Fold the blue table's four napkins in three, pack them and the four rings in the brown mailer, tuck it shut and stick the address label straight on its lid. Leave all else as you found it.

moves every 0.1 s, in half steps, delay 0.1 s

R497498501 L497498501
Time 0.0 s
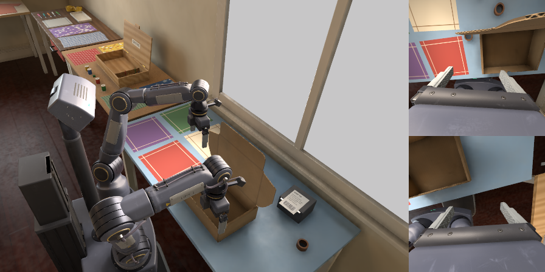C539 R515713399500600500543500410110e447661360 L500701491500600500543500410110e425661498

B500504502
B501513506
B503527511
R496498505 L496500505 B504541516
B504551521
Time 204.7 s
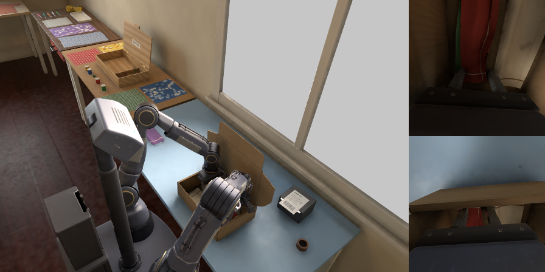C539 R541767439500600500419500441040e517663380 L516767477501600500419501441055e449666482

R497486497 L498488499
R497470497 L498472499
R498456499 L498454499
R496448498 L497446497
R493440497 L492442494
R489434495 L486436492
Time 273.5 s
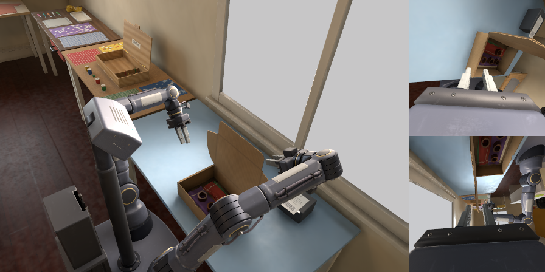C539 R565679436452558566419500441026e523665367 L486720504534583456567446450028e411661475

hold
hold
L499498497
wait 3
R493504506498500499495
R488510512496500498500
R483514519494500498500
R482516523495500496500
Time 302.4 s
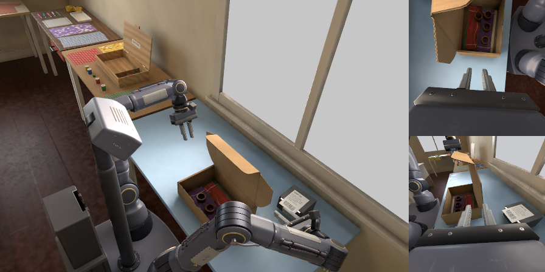C539 R574713408459531586590500543026e525666362 L490709503525590465419500442024e412661476

L501470550490500494500
L500476537493500495500
L500488520
hold
L498498499
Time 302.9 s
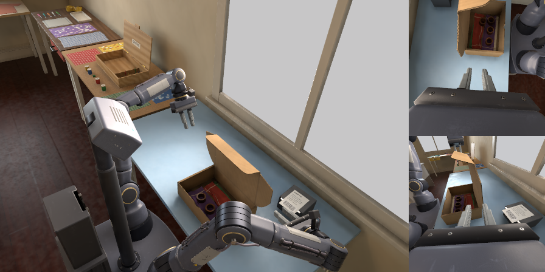C539 R574713408459531586590500543026e525666362 L490704513529587459419500442024e418662482

hold
B499500500
B491500499
B475499498
B459497496
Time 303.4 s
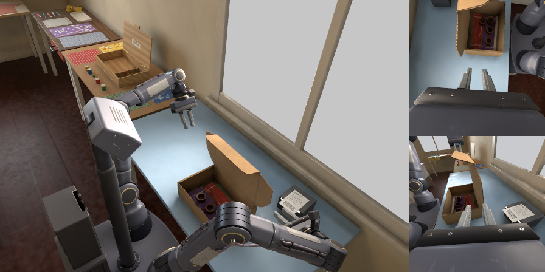C539 R572714407459531586590500543026e524666361 L489704512529587459418500442024e418662481

B450497495
B450497495
B459498497
B474498498
hold
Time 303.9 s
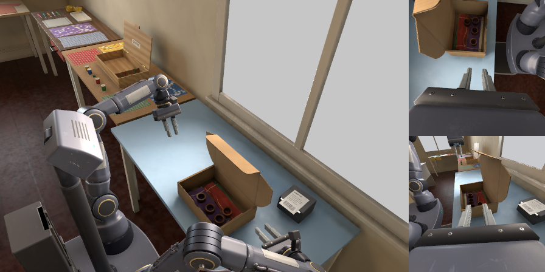C539 R554713390460531586591500542026e506666346 L472703496528587459418500443024e401662467

hold
hold
hold
hold
hold
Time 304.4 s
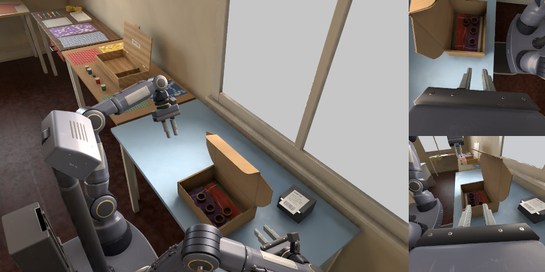C539 R554713389460531586591500542026e504666344 L472704496528587459418500443024e400662465

hold
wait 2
R498500504496496498500
R498502510492490499500
R499506519484484496500e513508505
R502508527479480493500e518510503
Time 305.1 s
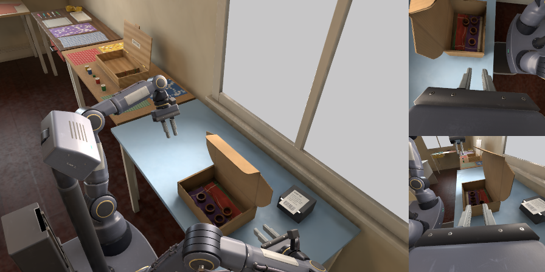C539 R553714390457534583589501546026e505667345 L472703495528587459418500443024e400662465

R507506531473476491500e523514507
R511506535469474487500e530518512
R519502538467476482500e531520513
R529496538469482476500e531522513
R537488535474488474500e532524511
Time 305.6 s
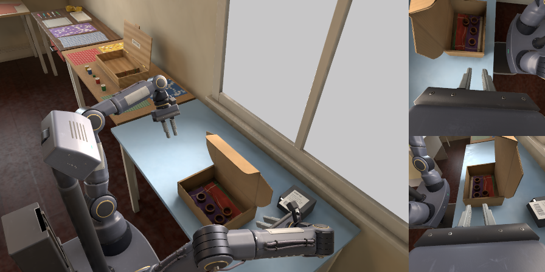C539 R557715399447559561578506563026e511671347 L472704496528587459418500443024e400662465

R543482533477494473500e533526509
R549474529481500473500e533526509
R551470524487504473500e531526509
R545472517492508477500e526522506
R541474511496512483500e520520504
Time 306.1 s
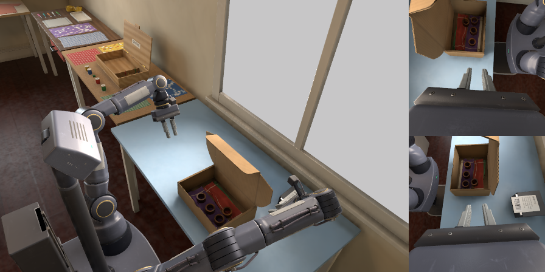C539 R569710407462579548577498564026e519677350 L472704496528587459418500443024e400662465

R533476505499512487500e516516504
R521484502499508491500e512512503
R508492501e506506502
R503496499
hold
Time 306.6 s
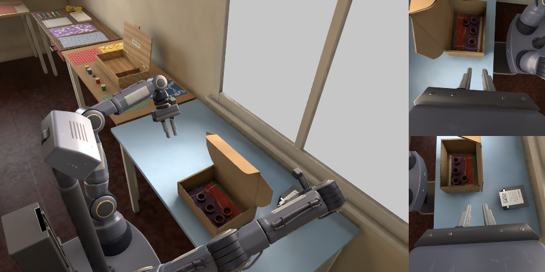C539 R576706408472583549581493558026e523680350 L472703495528587459418500443024e400662465

hold
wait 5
R496502498 L498502499
R496514498e499514497 L498514499e502516501
R499530497e500532500 L498530499e502534501
R499546497e501544498 L498546499e502544501
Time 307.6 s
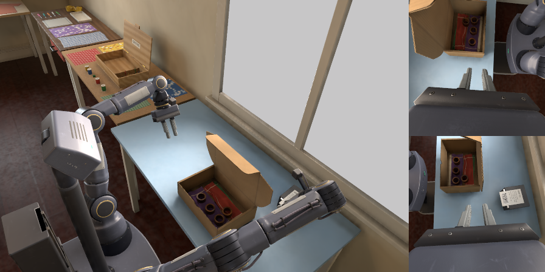C539 R575707408472583549581493559026e523681350 L472705496528587459418500443024e400663465

R498550499e500542496 L498550499e500544500
R498548499e499540497 L498548499e500542500
R498540499e500542500 L498540499e502542501
R498536499e499542502 L498538499e502542501
R498540499e500544500 L499540497e502544501
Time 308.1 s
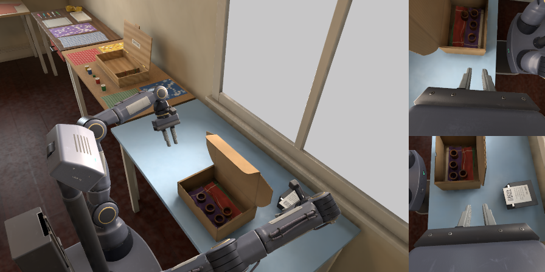C539 R576719408472583549581493559026e522691350 L472717496528587459418500443024e399673465

R498532499e500544504 L499534497e502544501
R498518499e503538508 L498518499e504536502
hold
hold
hold
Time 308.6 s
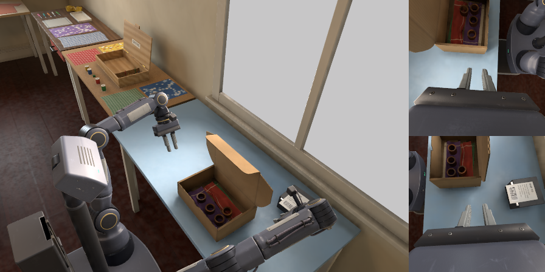C539 R576726408472583549581493559026e523700351 L472723496528587459418500443024e400682465

hold
R498502504 L512502507499500497500
R498502510 L527504518
R500502515499502502500 L544506529498500495500
R501502518 L551506534499498493500
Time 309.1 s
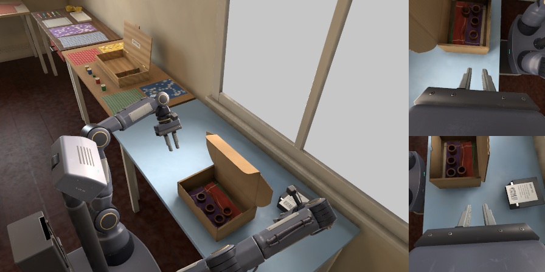C539 R575726409472583549581493559026e523701351 L475724497529586459418501443024e402683467

R500502520 L556508537497498492500
R497500523500500500500 L559508540497498492500
R497502523499500502500 L559508540
R498500521 L556506537500498496500
R497500518 L552504531500500496500
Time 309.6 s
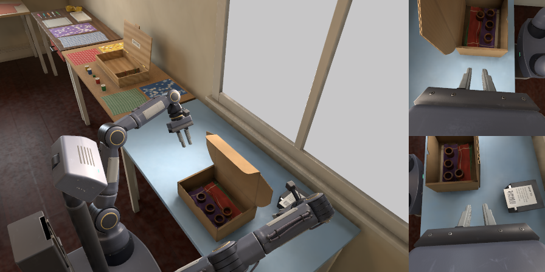C539 R576727415471583548581494558026e525702355 L489726507534584457418504442024e415689477

R494500519 L549504527
R492500518 L547504522
R490500518 L547504517
R492500514 L538502512
R494498510 L529500508
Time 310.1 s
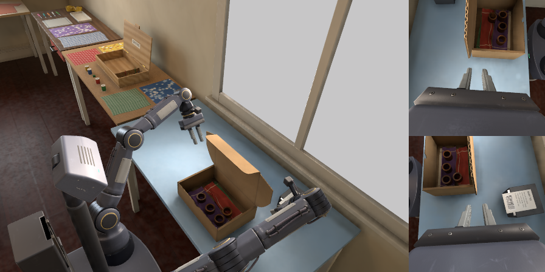C539 R575727420471583548581495558026e525703358 L502727514535583457418505442024e430699484

R495500507 L516500503
hold
hold
hold
hold
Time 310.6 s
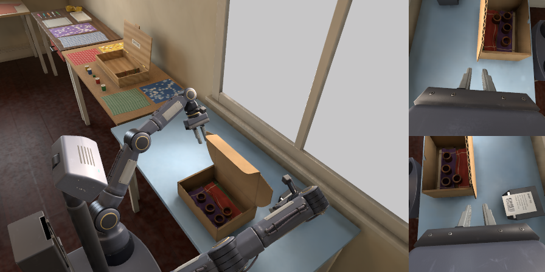C539 R574727422471583548581495558026e525703359 L507727516536583457418505442024e435703486

R493498506500500500495 L501498492500500500495
R486498512 L507498483
R481498518 L512498477
R480498522 L515498476
R481498525 L515498474
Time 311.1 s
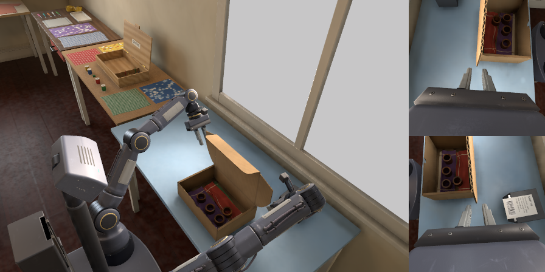C539 R572727424471583548581495558021e524702359 L509727512535583457418505443021e435701485

R483498521500500500495 L515500476500498500496
R483500521 L513500475
R483500521 L512498477
R485498515 L510498482
R489498511 L508498486
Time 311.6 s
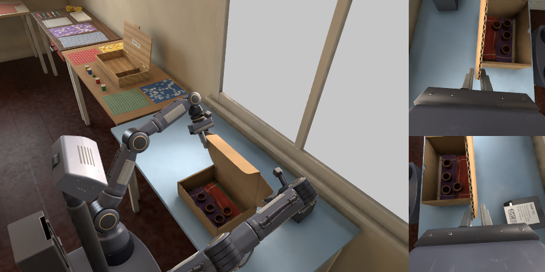C539 R567728430471583548581495558016e522700360 L513727507536583457419505442015e435699482

R493498506
L500498496
hold
hold
R498498499500500500495 L498498499501500498495
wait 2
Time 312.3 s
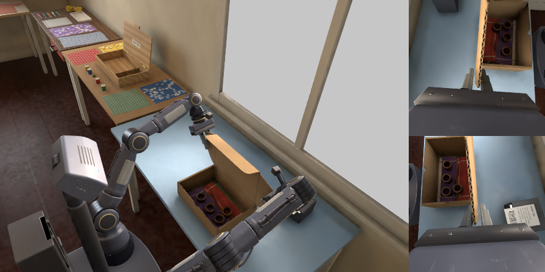C539 R567727431471583548581495558016e521700360 L514727505536583457419505442015e435698481

hold
R498500499500500500497
L499500497500500500497
hold
hold
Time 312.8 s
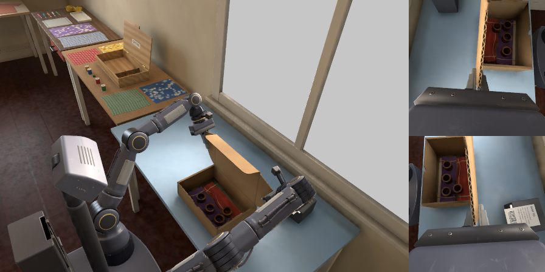C539 R567727432471583548581495558006e521700360 L514727505536583457419505442004e434698481

L498498499
hold
R498498499501500498503
R498498499501500498503
R496498498500500500503
R497498497500500500503
hold
R498498499
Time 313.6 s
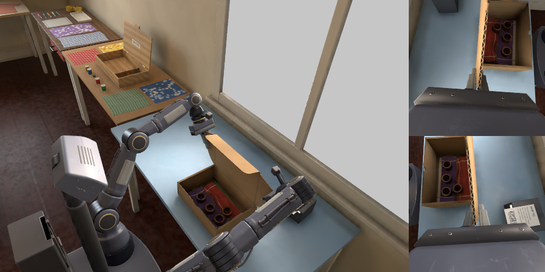C539 R566727431471583548581494558009e521699360 L514727505536583457419505442003e434698481

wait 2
R498500499500500500503
R498500499500500500503
R498498499500500500503
R499498497500500500497
R499498497500500500497
hold
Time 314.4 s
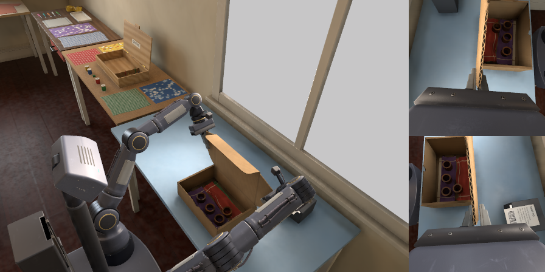C539 R567727432471583548581494558012e521699360 L514727505536583457419505442003e434698481

R496498498500502500497
R496500498500506500503 L496500498500494500500
R494500498500512500500 L495500496500488500500
R493498495502520501500 L493498495498480499500
R492498494502526501500 L493498495498476499500
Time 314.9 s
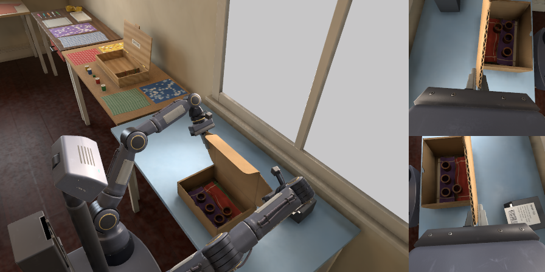C539 R566728431474583550585495553004e518696356 L513728505539583459422505437004e431695480

R492498494502530501500 L492498494498470499500
R492498494502534501500 L490498492498466499500
R489498495502536501500 L491498490499464497500
R487498495500536500500 L491498490501464498500
R486498496500534500500 L491498490500464500500
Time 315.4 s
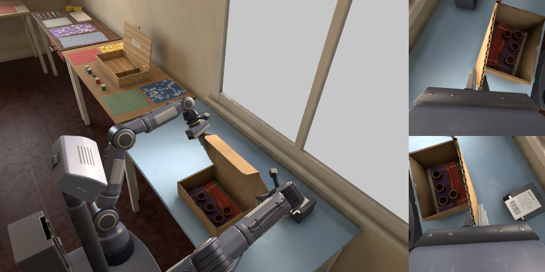C539 R564728430487581557595495530005e511690349 L512728504548582469440504420005e422689474

R484500496502536501500 L492498488498464499500
R484500496502536501500 L493500486499464497500
R484498497500536500500 L493498486499464497500
R485498500500538500500 L493498486498462499500
R485500500500538500500 L495498487498462499500
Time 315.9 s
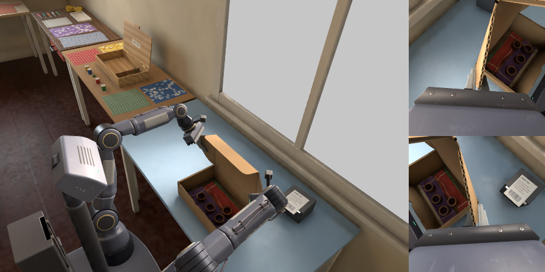C539 R561728429504581559600496499005e500684342 L510728501557581484468504405005e411683467

R487500501502534501500 L495498487500466500500
R487500501500532500500 L496498488500468500500
R488498502500528500500 L496498488500472500500
R489498500499524502500 L498500490498476499500
R492498499502520501500 L498498490498480499500
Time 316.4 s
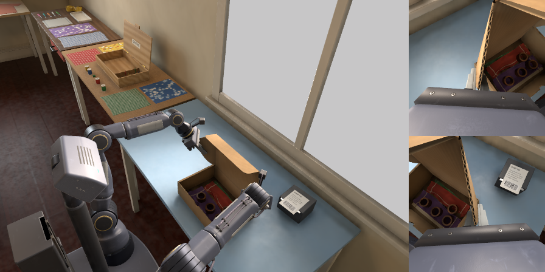C539 R558728430522580556595497468005e492681339 L509728498559580502499503400005e404680461

R494498500500516500500 L499498493500484500500
R496498500
hold
hold
hold
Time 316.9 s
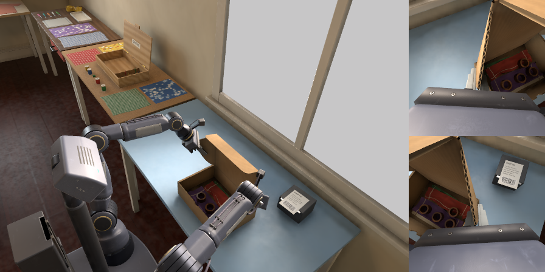C539 R557728430526580554591498459005e491681339 L509728497559580507508503400005e403680460

R497498501500506500500 L498498499501494498500
R496498505500512500500 L497498497501486498500
R491498505500518500500 L497498492500478500500
R490498504502526501500 L498498488498474499500
R488498504502532501500 L501498487499468497500
R487498505502536501500 L502498486501464498500
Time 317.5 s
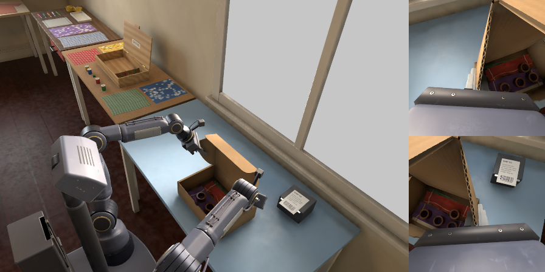C539 R556728431532580551586498449005e490680339 L509728495558580514521502402005e402679458

R489498506502538501500 L504498486500462500500
R489500506502538501500 L504500486498464499500
R488500508502536501500 L504500486499464497500
R488500508503534499500 L501500487499464497500
R489500506503532497500 L501500487502466496500
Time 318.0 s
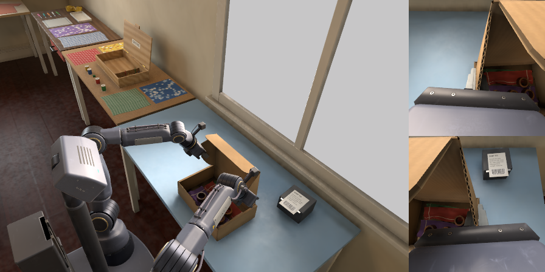C539 R553728433546579540566500425005e488679341 L510728492552580530550500413005e403679456

R488502504504530495500 L501502487503472493500
R487504499508524490500 L496504488505478489500
R486506496512516488500 L492506488508482486500
R485508494512510486500 L489508489511488483500
R487508495511506485500 L489508491511494483500
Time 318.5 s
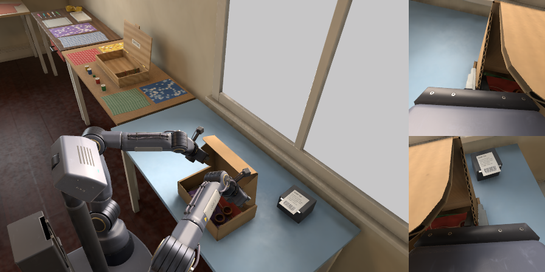C539 R550729434559573534547503412006e485679341 L510729489550573546569498428005e402678453

R490506494510504487500 L489506495510498487500
R493504495506502490500 L493504497508498492500
R495502496 L495502496504498495500
R499500497501500498500
R499500497 L498500499
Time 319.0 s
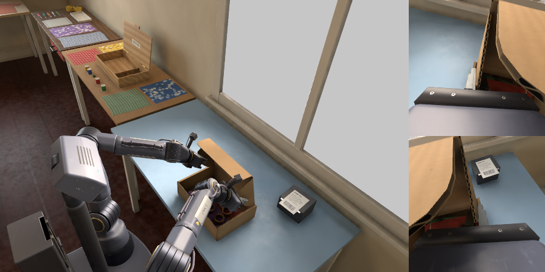C539 R548731433566565537546504411005e484679339 L508731488556565551570496428005e399678453

hold
hold
R497502497502502496500 L496502498503500497500
R496504494505502493500 L494504498505500493500
R494506493507502488500 L491508496506498490500
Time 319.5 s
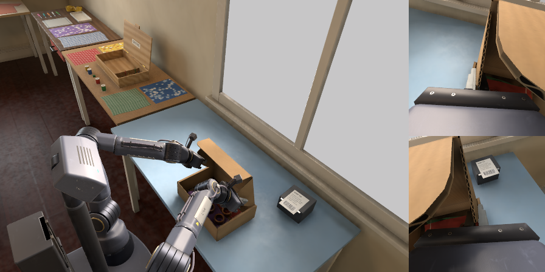C539 R548731433566565538546505411005e484679338 L508731487557565551570496428005e398678454

R492510492509502484500 L489510495510498487500
R490512492511502483497 L490512494513498484500
R489514491514502482500 L488514493514498482500
R490516492514502482500 L488516493512498481500
R491518490512502481500 L487516495513498479500
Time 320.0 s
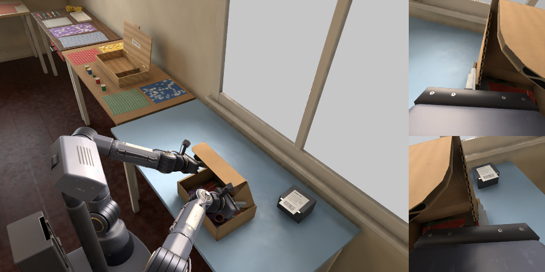C539 R545734432575549544547507412003e482679334 L506734486565550557569493428006e394679454

R493516491512502481504 L489516495514498482500
R497510492 L492510499509498489500
R500504496503504497500
hold
hold
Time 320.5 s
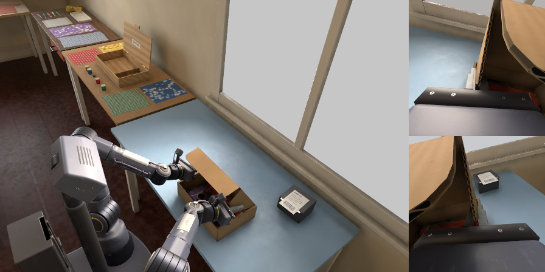C539 R544737430580537547548509412005e482679335 L505737485570538560568492427006e394679454

R498498499500500500500 L498498499500500500500
hold
R498498499500500500497 L498498499500500500497
hold
R496500498498498499500 L498500499503500499500
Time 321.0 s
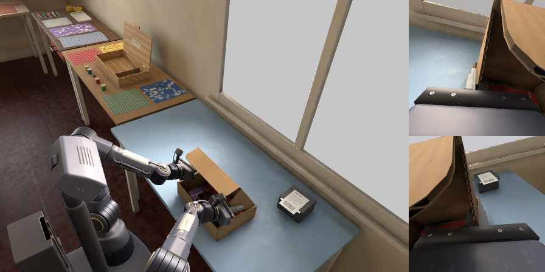C539 R544736430580537547548509413005e482679335 L505737485570538560567492426005e394679454

R497500497499498497505 L498500499503500499505
R500502496501500498505 L497500503503498499505
R500504494503504497500 L495502502502496496505
R499506493507504494500 L493506501504496491500
R497510492508504490500 L493508501506496490500
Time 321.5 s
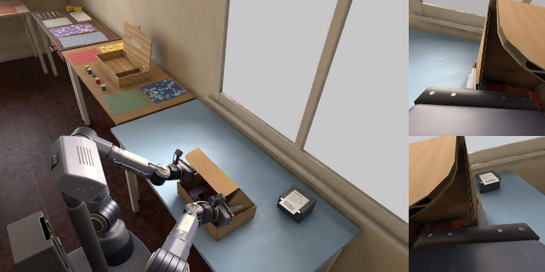C539 R544737431580536549550508414003e482679335 L505737484572536560566493425003e394679454

R497512492509504489500 L493510501507496488500
R497514492510504487500 L491512501508496486500
R499514493510504487500 L491514501511496485500
R499514493510504487500 L493512501510496487500
R499512493509502489500 L494512500507496488500
